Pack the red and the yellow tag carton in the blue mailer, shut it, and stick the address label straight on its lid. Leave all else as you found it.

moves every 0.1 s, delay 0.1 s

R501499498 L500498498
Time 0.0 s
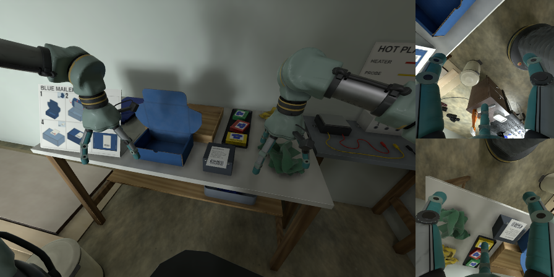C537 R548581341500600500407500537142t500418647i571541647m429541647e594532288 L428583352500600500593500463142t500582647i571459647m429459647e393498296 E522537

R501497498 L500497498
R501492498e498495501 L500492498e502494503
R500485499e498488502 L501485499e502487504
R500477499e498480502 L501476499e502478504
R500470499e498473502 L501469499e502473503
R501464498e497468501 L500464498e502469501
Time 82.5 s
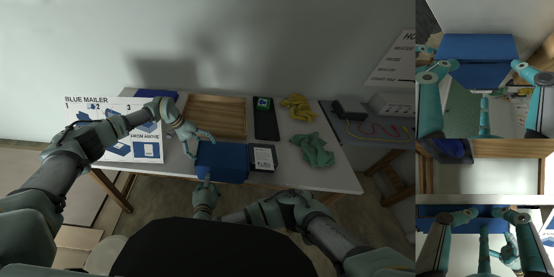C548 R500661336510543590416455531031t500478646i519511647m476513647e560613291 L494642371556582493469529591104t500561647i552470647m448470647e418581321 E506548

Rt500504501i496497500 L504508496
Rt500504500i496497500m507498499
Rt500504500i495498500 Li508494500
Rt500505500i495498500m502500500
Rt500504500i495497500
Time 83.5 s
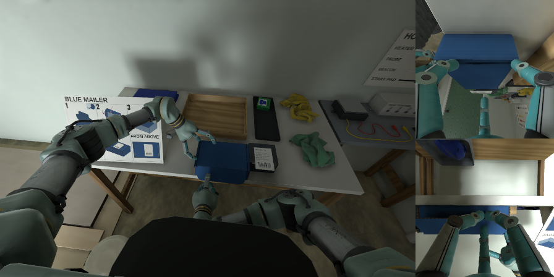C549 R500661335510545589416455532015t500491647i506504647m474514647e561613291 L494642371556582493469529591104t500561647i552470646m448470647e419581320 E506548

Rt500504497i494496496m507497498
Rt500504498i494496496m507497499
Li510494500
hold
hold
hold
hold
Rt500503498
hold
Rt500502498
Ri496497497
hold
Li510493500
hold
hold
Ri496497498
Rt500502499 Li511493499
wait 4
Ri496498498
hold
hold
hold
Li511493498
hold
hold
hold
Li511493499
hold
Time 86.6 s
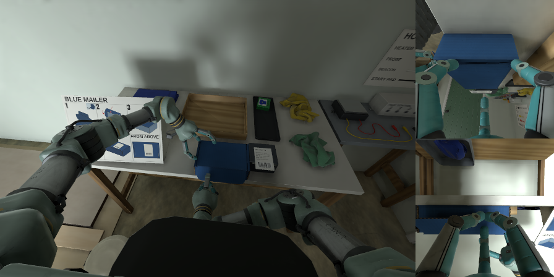C549 R500661335510545589416455532013t500492646i504504647m474514646e561613291 L494642371556582493469529591105t500561647i552470646m448470647e419581320 E506548

Rt500501499
hold
hold
Rt500502499
hold
hold
hold
hold
hold
Li511493500
hold
hold
hold
hold
hold
hold
Li511493499
hold
hold
Li511493498
hold
hold
hold
Li511493499
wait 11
Li511493500
hold
hold
hold
hold
hold
Ri496497498
Li512493499
hold
Li512493498
hold
hold
hold
hold
Li511493499
hold
R502502503
R502502505501500500500
R502502507504500500500
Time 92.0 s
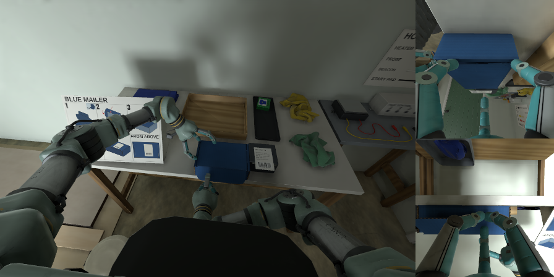C549 R500661335510545589416455532013t500492646i504504647m474514646e561613291 L494642371556582493469529591105t500561647i553470646m448470647e419581320 E506548

R502500509506500499500i497498498e495496505
R502496511506500499500
R502491512507500499500
R503485513507500499500t500511494i485493490m515493495
R502479513507500499500t500522486i472486477m527486486
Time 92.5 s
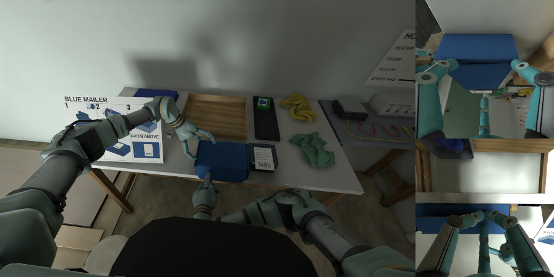C549 R500660338510537592416454528012t500491646i506502647m477512645e559613291 L494642371556582493469529590105t500561647i553469646m448470647e419581320 E506548

R503476512506500499500t500529479i465482465m535481476
R503474512506500500500m526486482
R503474512505500500500t500525482i468479467m518490487 Li510495499
R502475513e502488511
R502476514t500499503i501497501m493505508e502486513
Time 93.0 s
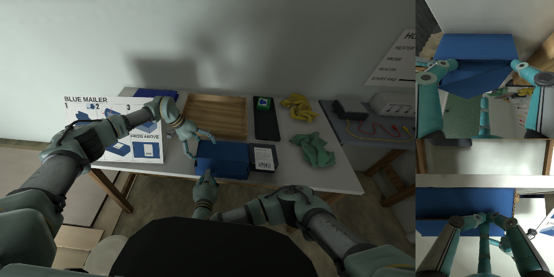C549 R501652341510531595415453524000t500496644i503505645m492504639e561611292 L494642370556582493469529590105t500561647i553469646m448470647e418581320 E506548

R503479515500501500500e502485514
R503483514499501500500t500501502m494505507 Li509495499
R502487511498500500500m497503504
Rm500501503
Lt500499500i509495500
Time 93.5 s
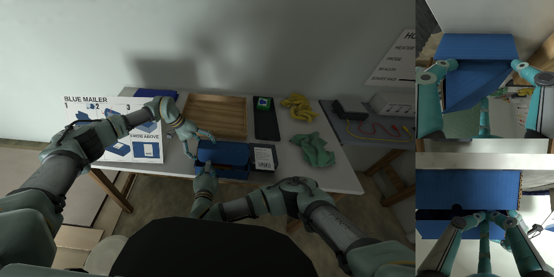C549 R501645346511532594415453525001t500494648i505505648m490505644e562607296 L494642370556582493469529590105t500561647i553469646m448470647e418581320 E506548

Rm501501503 Li509496500
Rm502500502
Rm502500502
Rm504499501 Li509496500
Rm504499500
Rt500506497i494495496m504499498 Li508496500
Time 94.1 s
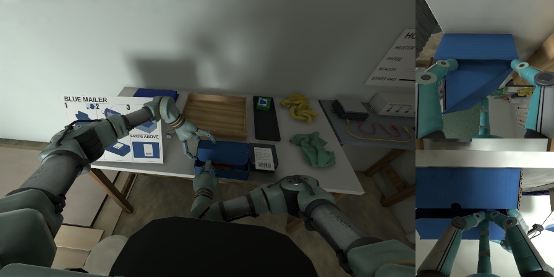C549 R501645346510532594415453525000t500493648i506505648m493503647e562606297 L494642370556582493469529590105t500560646i553469646m448470647e418581320 E506548

Rt500506497
Li508497500
Rt500506497i493495496m504499498
hold
R502495502496500501500
R503492502490500501500
R504487504485500502500t500505497i494495496
R503483504484500502500m504499498
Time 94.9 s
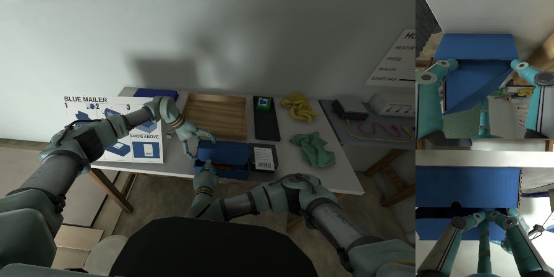C549 R501644346510538592416454528000t500494648i505505648m493503646e563605297 L494642370556582493469529590105t500560646i553469646m448470647e418581320 E506548

R503481505487500502500e508481513 Li508497500
R502481505491500501500m503499498 Lt500500501
R502484505
R502487504t500505497m503500499
R502492503t500506497 Li507498500m501499500
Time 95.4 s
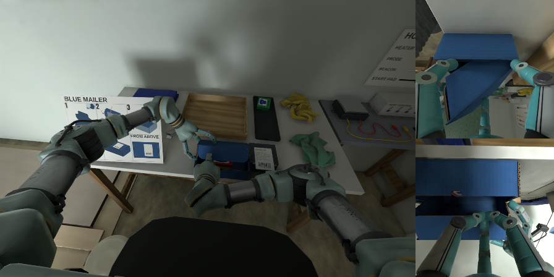C549 R502639348509551585416457534000t500493648i506504648m493503645e566600301 L494642370556582493468529590106t500560647i553469647m446470647e418581320 E506548

Lm502499500
Rm503500499 Lt500500499
Lm504498500
Lt500501499
Rt500505497 Lm505498501
R502496501
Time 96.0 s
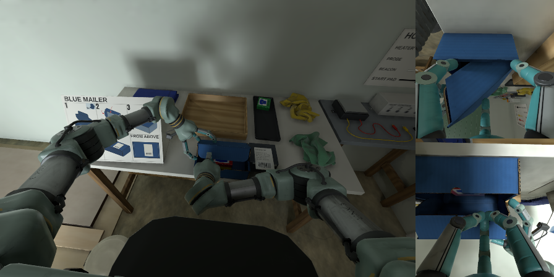C549 R502638348509552585416457535000t500493647i506504648m493503645e566599301 L494642370557582493468530590107t500560646i553469646m445471646e418581320 E506548

R501493500 Li506499500m506498501
R501491499m503501499 Lm506497501
R501489499i493497496
R502488500t500508496i490495494m506498497 Li505499501m507497501
R502487502t500520488i476487482m519490486
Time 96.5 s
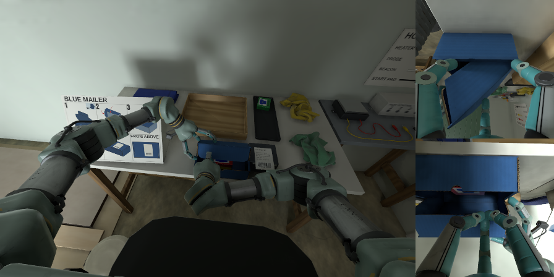C549 R502637347509552585416458535000t500493647i507503648m493504646e566599301 L494642370558581493468530590108t500561646i554469646m445470646e418581319 E506548

R502488503t500530480i465481468m530483473 Li504500501m508497501
R502491504t500532477i463480463m532482469 Li503500500m510497501
Rm531482470
Rm530482471 Li502500500m512496501
Rt500531477i463479464m530481471 Li501501500m513496501
R502495503 Lm514496501
Li500501500m515496501
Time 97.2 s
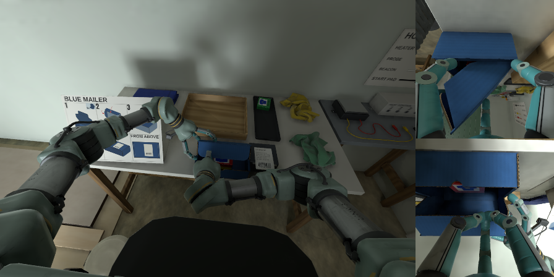C549 R502635347509553585416458535000t500495647i506502647m496503644e567599301 L495642371559581494468530590109t500561646i555469647m443471646e418582319 E506548

Lm516496501
R502495503501500500500 Li499501500m517495501
R502497503495500501500 Lm518495501
R502500502488501501500e502488508 Li498501501
R502502502481501502500 Li497502501m519495501
R502502501478501502500
R502501502476501503500 Li497502501m518497500
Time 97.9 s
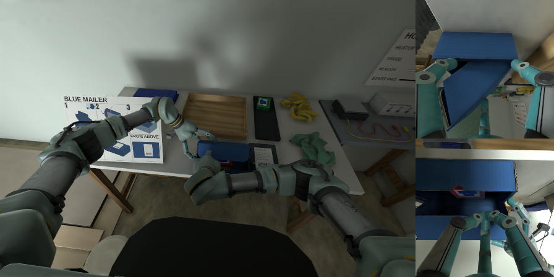C549 R502636347508564576417462541000t500495647i506503647m496503644e567597303 L495642370558581494468530590108t500561646i555469646m446468647e418582319 E506548

R502498502476500503500t500530478 Li496502501
R502495503478500503500 Lt500499500i494503501m508502500
R502492503481500502500 Lt500494500i490505501m507506500
R502490504487500501500 Lt500491500i487507501m509508500
R502488505 Lt500493501i491505502m508507501
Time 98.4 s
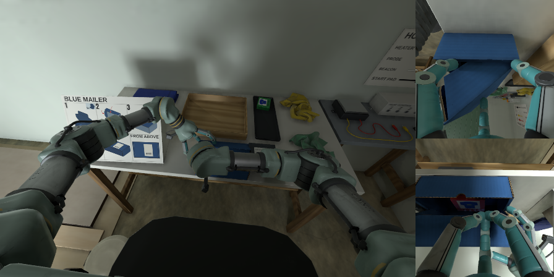C549 R502637347506584553418473551000t500494647i506502647m496503644e568591306 L494642370557582493468530590104t500560646i553470646m448469647e418581319 E506548

R502487506 Lt500497501i494503502m507504501
R502487506501500500500t500531477 L504506496i497502500m507502500
R502489505 Li499501500m507500500
R502491504 Lt500502500i503499500m506498501
Lt500503500m506498501
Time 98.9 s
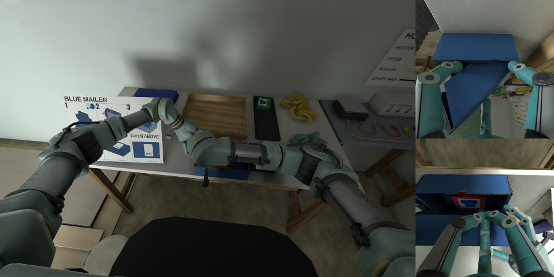C549 R502634348505587550418475552000t500494647i506502647m496503644e568587308 L494642370558581495467529590097t500555647i546473647m444474646e417582319 E506548

Li505498500m506497501
Lm506497501
Lt500503500
hold
R502498500503500500500 Lt500503500
R501501495505501499500 Li504499500m505496501
R500500490506501499500
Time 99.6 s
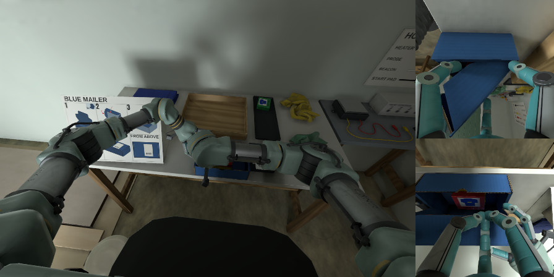C549 R502634348505586551418475552000t500494647i506502647m496503644e568587308 L495642370558581496467529590100t500556647i547472647m443474646e417582319 E506548

R500496486507500499500 Lt500503500
R500491485507500500500 Li504499500
R500486487507500500500
R500483489506500499500 L502504496m503498501
R500481492505500499500t500531477 L501500496t500504501i505498500m502497501
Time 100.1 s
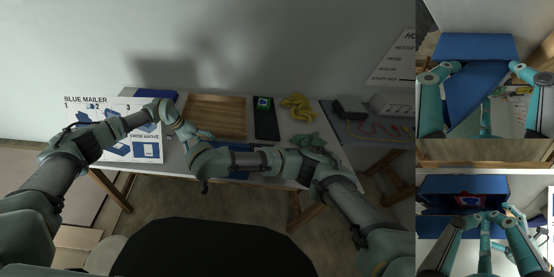C549 R501632343506581558418471550000t500495647i506502647m496503644e568589308 L495642370558582496467528590099t500557646i547471647m445473646e417582319 E506548

R500479496505500499500 L500498497t500505501i507498500m501497501
R501478499 L499496498t500506500m500496500
R501480504504500500500 L498497499t500503500i503500500m503497500
R502485508 L499498498i502500499
R502490510 L501500497t500499500m505497500
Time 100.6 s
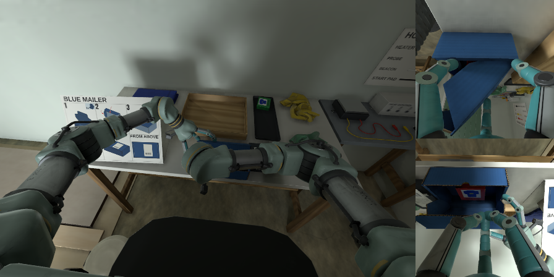C549 R501625342506578562418469548000t500495647i506502647m496503644e566585309 L494641370558582495468529590108t500562647i553470647m442474646e416581318 E506548

L501502496m508495501
L502506496i499500500m510493501
L504509496m512492501
L505511495m513492501
R502497503 Lm515492501
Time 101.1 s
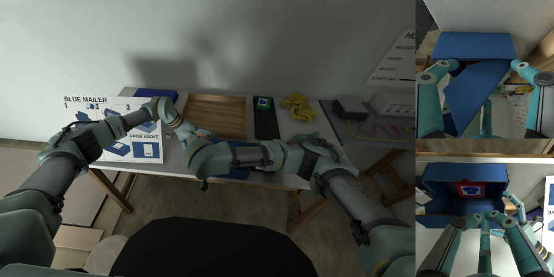C549 R501623344506578562418469548000t500494647i506502647m496503644e567584310 L494642371559581495467529590109t500561647i552469646m440473645e417581319 E506548

Rt500531477 Lm516492501
Li501501501m518492502
Lm519492502
Lm519494502
R502496502 Lm520494502
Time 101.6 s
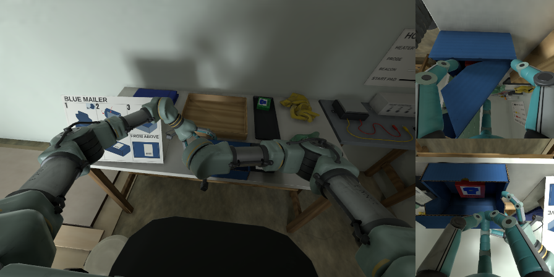C549 R501624344506578562418469548000t500494647i506502647m496503644e567584310 L495642372559580495467530589109t500561647i552469647m441472645e418582319 E506548

R500496497 Li501502500m521494501
R499496492 Lm522494501
R499493489500501500500 Lm523494501
R499488489499501500500 Lm523493501
R500483496497501500500
R501482503496500500500 Lm520494500
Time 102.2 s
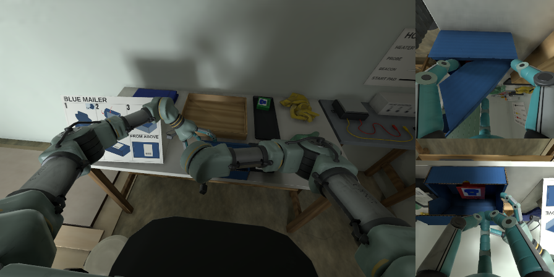C549 R500623341507579561418469549000t500494647i506502647m496503644e566583310 L495642371559581494467530590105t500561647i552470647m447470646e418582319 E506548

R502484510496500500500
R503488513497500501500
R503492513 Lm518496500
hold
hold
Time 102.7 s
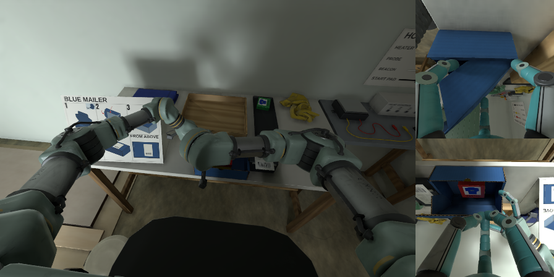C549 R500618342506582556418471550000t500494647i506502647m496503644e566578313 L495642372559581495467530590105t500561647i552470647m448470647e418582319 E506548

Li502501500
hold
Lm520493499
hold
R502499503t500525482i469484471m525485477
R501500500t500507492i487494488m508494492 Li503501500
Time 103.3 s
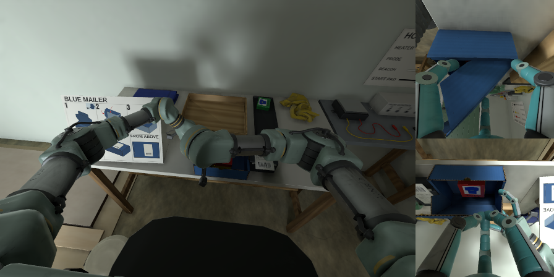C549 R500617343506583556418471550000t500494647i506502647m496503644e566578313 L495642372559580495467530589105t500561647i552470647m447471647e418582319 E506548

R501500497t500489499i507506498m490505501 Lm520492499
R501498495t500485500i512509500m486508503
R501496492
R501493489t500491502 Lm516495499
R500491488t500498501 L500502496
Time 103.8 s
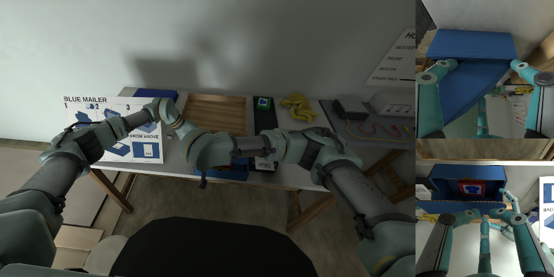C549 R500617340506582557419471550022t500480646i516509646m484510646e566577312 L495642371559581495467529590104t500560647i553469647m453465646e417582319 E506548

R500488490 L499498497m514497500
R500488494496500500500t500501500m499500500 L497496497i501503500m513497500
R501489499492500500500 L495495496500503501500i498503500m509500500
R502491501491501501500 Li495503500m506502500
Li493502500m503503500
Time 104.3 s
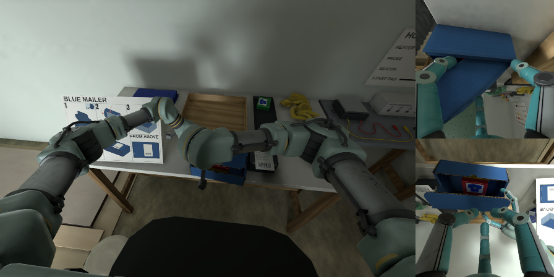C549 R500614338506584553418473551026t500479647i518510647m482510647e565572314 L494642370558581494468529590105t500561647i558471646m459462646e417582319 E506548

L501499498i493501500m501503501
R501498499499500500500 L501501498i492501501m500503501
R501498499 L503504498m499503501
L504507498i492500501m499503500
L505507498i493499500m499503500
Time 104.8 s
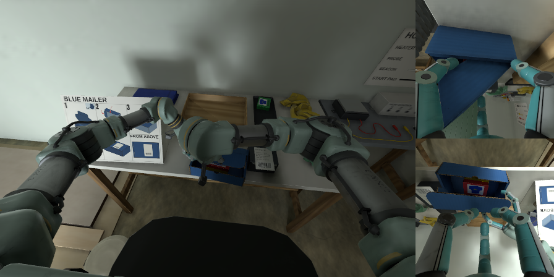C549 R500613338506587550419475553026t500479647i518510647m482510647e566570314 L494642370558581493469529591103t500561647i554471646m455466647e417581319 E506548

Lm498503500
Lm497503500
Lm496503499
Lm496503499
Lm497501499
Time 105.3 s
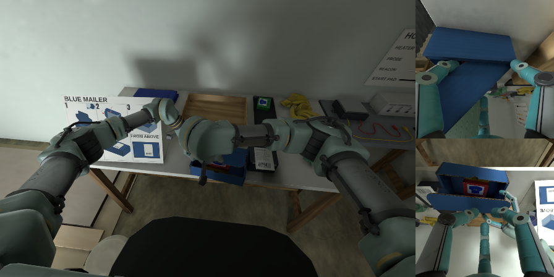C549 R501613339506587550419475553026t500479647i518510647m482510647e566571315 L494643371557582495469527591101t500560646i550470646m451470647e417582319 E506548

L503503497498501500500i499500501m498499500
Li500500501
L503502496t500507500i506497501m495496500
L503499497t500511500i510495500m493496500
L502496497t500512500i509496500m493496500
L502493498t500509499i506498499
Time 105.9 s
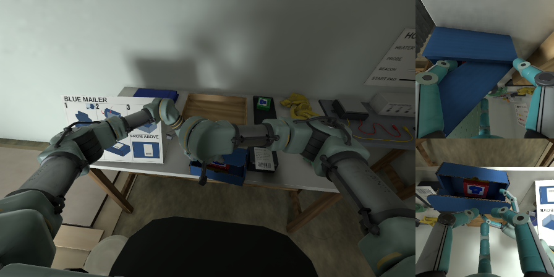C549 R501613339506587550419475553026t500479647i518510647m482510647e566571315 L494643370557582495469528591115t500566647i555467647m443467647e417582319 E506548

L501492498t500507499
L501493498
L500493498500502500500t500497500
L497495498500506500500t500495501
L495495498500509500500t500493501i496502501m503502501
